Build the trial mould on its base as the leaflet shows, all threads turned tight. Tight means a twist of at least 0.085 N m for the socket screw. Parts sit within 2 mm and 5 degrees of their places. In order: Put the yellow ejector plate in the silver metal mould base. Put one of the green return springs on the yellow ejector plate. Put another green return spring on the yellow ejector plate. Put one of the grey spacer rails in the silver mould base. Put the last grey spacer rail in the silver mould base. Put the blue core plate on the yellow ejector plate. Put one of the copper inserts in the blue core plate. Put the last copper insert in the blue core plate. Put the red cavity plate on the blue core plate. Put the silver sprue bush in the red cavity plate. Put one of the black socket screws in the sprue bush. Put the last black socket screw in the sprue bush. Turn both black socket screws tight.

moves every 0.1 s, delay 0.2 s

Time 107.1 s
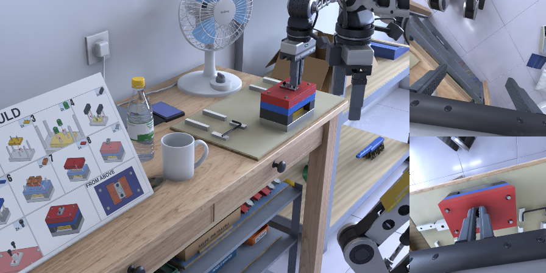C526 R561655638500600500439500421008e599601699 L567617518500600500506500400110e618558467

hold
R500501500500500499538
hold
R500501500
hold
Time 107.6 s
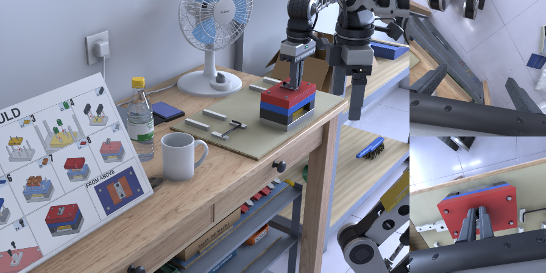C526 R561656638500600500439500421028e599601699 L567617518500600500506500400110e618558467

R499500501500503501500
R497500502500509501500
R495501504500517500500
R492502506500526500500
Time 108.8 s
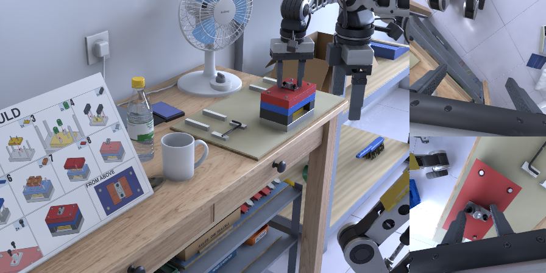C526 R557657641500600500400500498046e599601699 L567617518500600500506500400110e618557467

hold
hold
R500500500500506500482
R500500500500514500500
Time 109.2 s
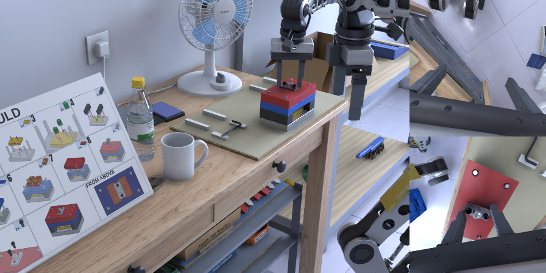C526 R557657641500600500400500505046e599601699 L567617518500600500506500400110e618557467

R500500500500522500500
R500500500500529500500
R500500500500533500500
R500500500500535500500e500497499
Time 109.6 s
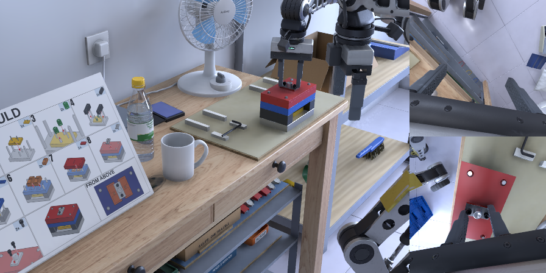C526 R557657641500600500404500527039e599602699 L567617518500600500506500400110e618557467

R499500500500537500500
R500500500500536500500
R500500500500534500500
R500500500500531500500
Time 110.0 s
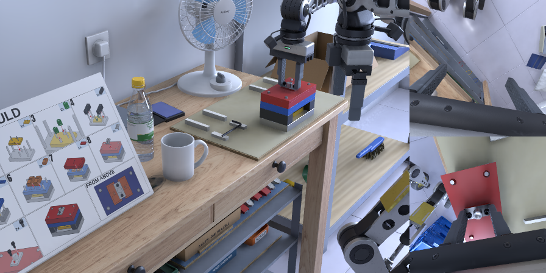C526 R557657641500600500430500571041e599601699 L567617518500600500506500400110e618557467

R500500500500525500500
R500500500500515500508
R500500500500490500500
R501500500500465500500
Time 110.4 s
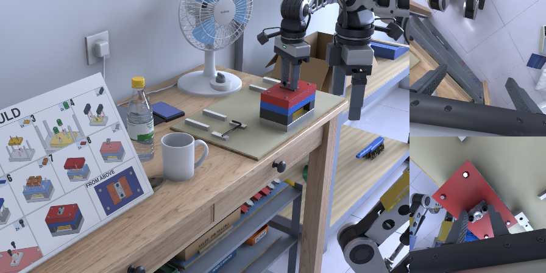C526 R557657641500600500465500594036e599601699 L567617518500600500506500400110e618557467

R500500500500450500500e500497499
R500500500500444500500
R500499500500442500500
R500500500500446500482
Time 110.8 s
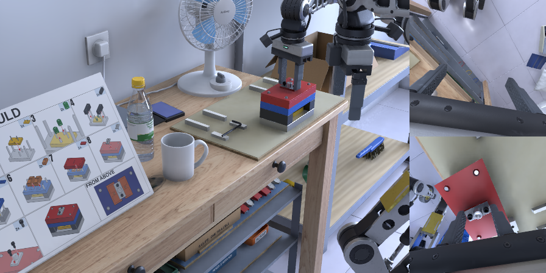C526 R557657641500600500422500563046e599601699 L567617518500600500506500400110e618558467

R500500500500472500500
R500500500500501500500
R500500500500520500500
R500500500500529500500
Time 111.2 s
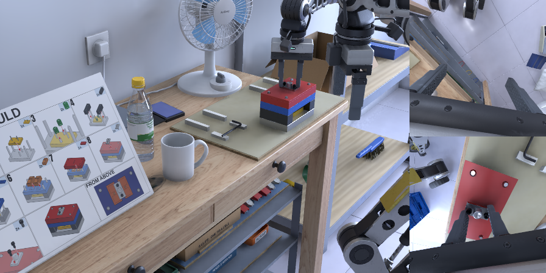C526 R557657641500600500401500511036e599602699 L567617518500600500506500400110e618558467

R500500501500534500500
R500500500500536500500e500498500
R500500500500536500500
R500500500500536500500
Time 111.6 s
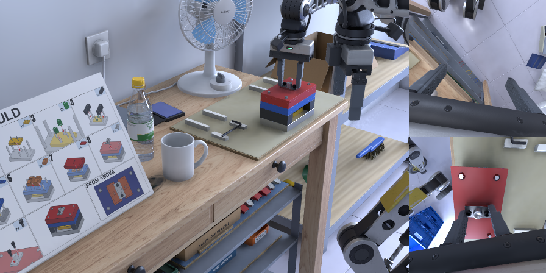C526 R557657641500600500414500550040e599602699 L567617518500600500506500400110e618557467

R500500500500534500500
R500500500500531500500
R500500500500525500500
R500500500500515500507
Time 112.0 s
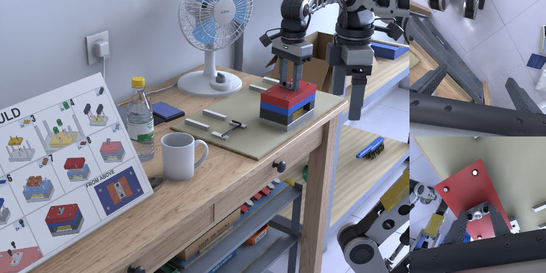C526 R557657641500600500444500583040e599602699 L567617518500600500506500400110e618557467

R500500500500490500500e500496499
R500500500500465500500
R500500500500450500500
R500500500500444500500
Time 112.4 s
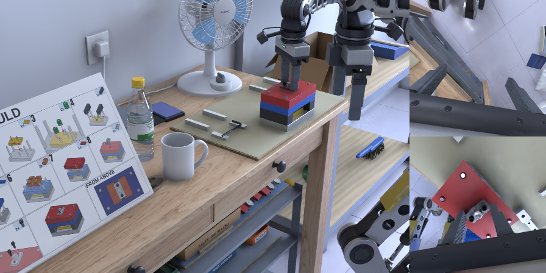C526 R557657641500600500452500588045e599601699 L567617518500600500506500400110e618558467

R500500500500442500500
R500500500500447500483
R500500500500473500500
R500500500500501500500
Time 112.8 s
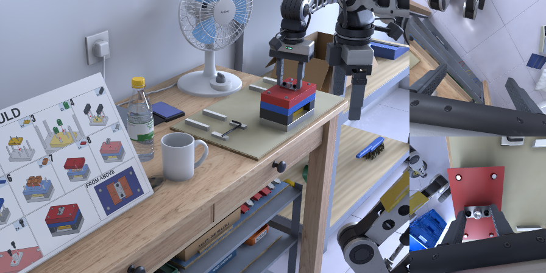C526 R557657641500600500403500525045e599602699 L567617518500600500506500400110e618558467

R500500500500520500500e500495499
R500500500500529500500
R500500500500533500500
R500500500500535500500
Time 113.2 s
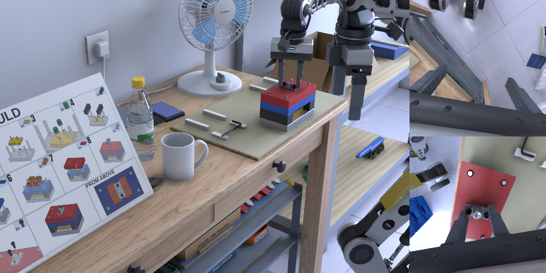C526 R557657641500600500404500527039e599601699 L567617518500600500506500400110e618558467

R500500500500536500500
R500500500500536500500
R500500500500535500500
R500500500500531500500
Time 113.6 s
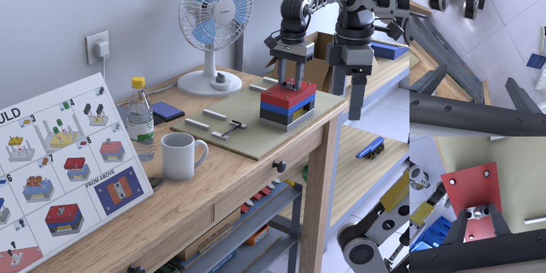C526 R557657641500600500429500571041e599601699 L567617518500600500506500400110e618558467

R500500500500525500500
R500500500500515500507
R500500500500490500500
R500500500500465500500
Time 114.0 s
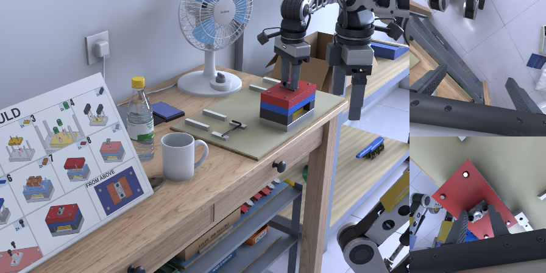C526 R557657641500600500465500594036e599601699 L567617518500600500506500400110e618558467

R500500500500450500500e500498500
R500500500500444500500
R500500500500442500500
R500500500500446500500
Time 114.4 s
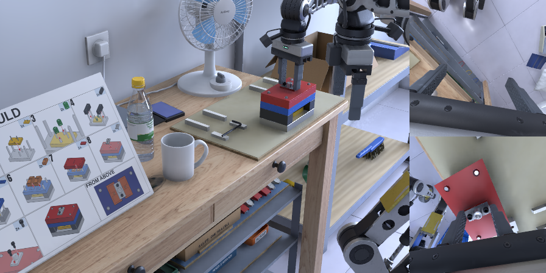C526 R557657641500600500422500562045e599601699 L567617518500600500506500400110e618557467

R500500500500466500500
R500500500500487500500
hold
hold
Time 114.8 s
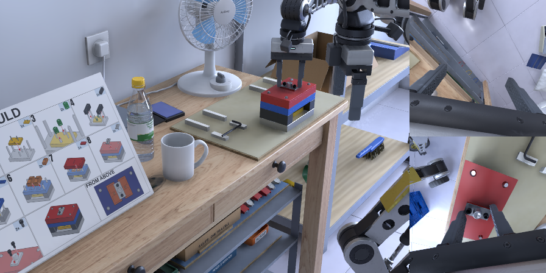C526 R557657641500600500400500505045e599602699 L567617518500600500506500400110e618557467

R500500500500507500483
R500500500500515500500
R500500500500522500500
R500500500500528500500e500496499
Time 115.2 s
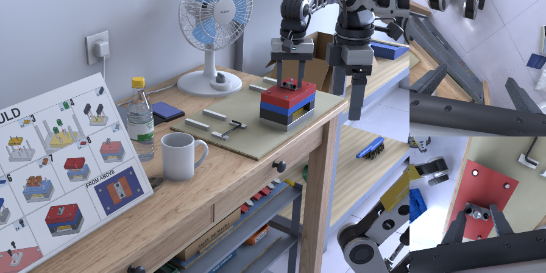C526 R557657641500600500401500511036e599602699 L567617518500600500506500400110e618557467

R500500500500533500500
R500500500500535500500
R500500500500536500500
R500500500500536500500
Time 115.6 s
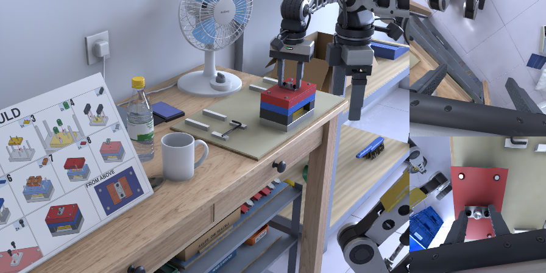C526 R557657641500600500413500550041e599601699 L567617518500600500506500400110e618558467

R500500500500534500500
R500500500500531500500
R500500500500525500500
R500500500500515500507
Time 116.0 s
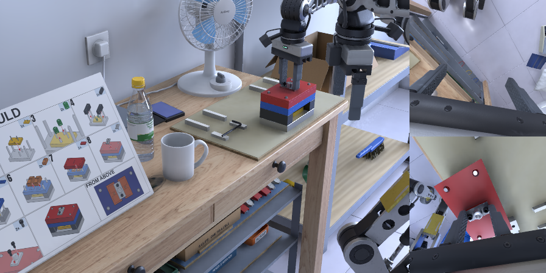C526 R557657641500600500449500586039e599601699 L567617518500600500506500400110e618558467

R500500500500490500500
R500500500500465500500e500498500
R500500500500450500500
R500500500500444500500
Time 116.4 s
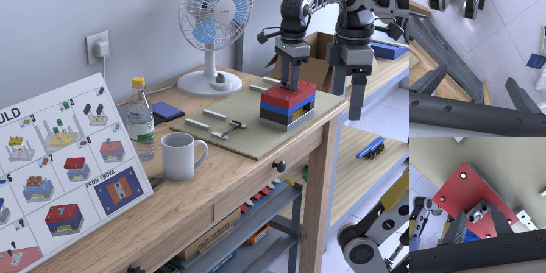C526 R557657641500600500451500587046e599601699 L567617518500600500506500400110e618557467

R500500500500442500500
R500499500500447500482
R500500500500473500500
R500500500500501500500
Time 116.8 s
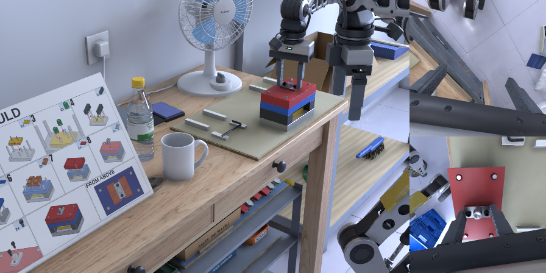C526 R557657641500600500403500524044e599602699 L567617518500600500506500400110e618557467

R500500500500520500500e501497500
R500500500500529500500
R500500500500534500500
R500500500500536500500
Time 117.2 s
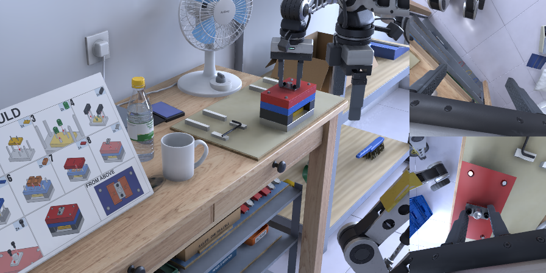C526 R557657641500600500404500527039e599601699 L567617518500600500506500400110e618557467

R500500500500536500500
R500500500500536500500
R500500500500534500500
R500500500500531500500e500497499
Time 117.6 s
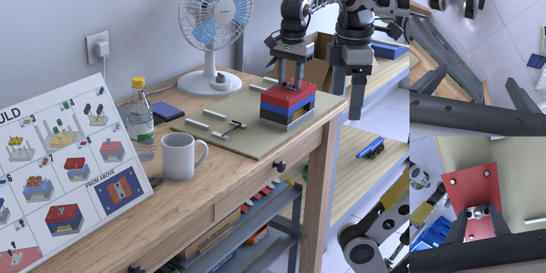C526 R557657641500600500429500570041e599602699 L567617518500600500506500400110e618557467

R500500500500525500500
R500500500500515500507
R500500500500490500500
R500500500500465500500
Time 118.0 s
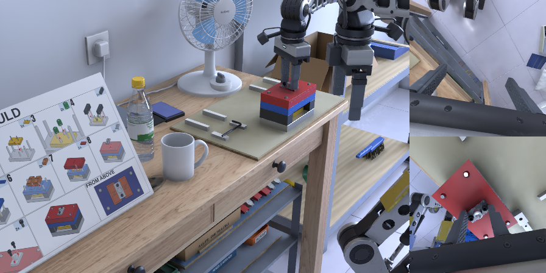C526 R557657641500600500464500593037e599601699 L567617518500600500506500400110e618557467

R500500500500450500500
R500500500500444500500
R500500500500442500500e500497499
R500500500500447500482
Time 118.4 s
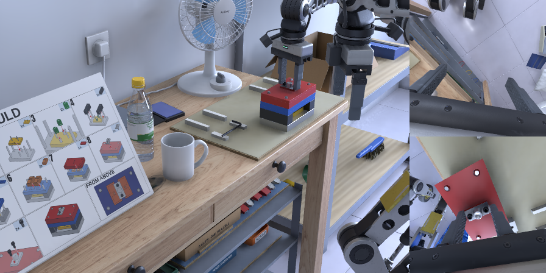C526 R557657641500600500421500562046e599602699 L567617518500600500506500400110e618557467

R500499500500473500500
R500500500500502500500
R500500500500520500500
R500500500500529500500
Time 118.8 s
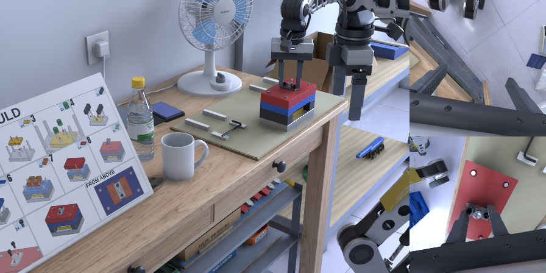C526 R557657641500600500401500510036e599601699 L567617518500600500506500400110e618558467

R500500500500534500500
R500500500500536500500
R500500500500536500500
R500500500500536500500
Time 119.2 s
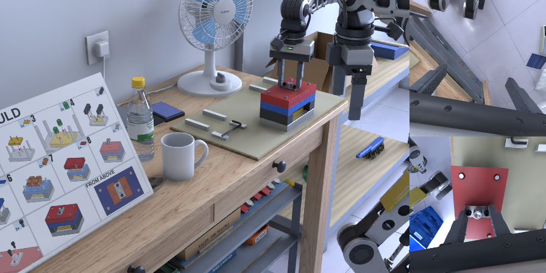C526 R557657641500600500413500550041e599601699 L567617518500600500506500400110e618558467

R500500500500534500500
R500500500500531500500
R500500500500525500500e500497500
R500500500500515500507
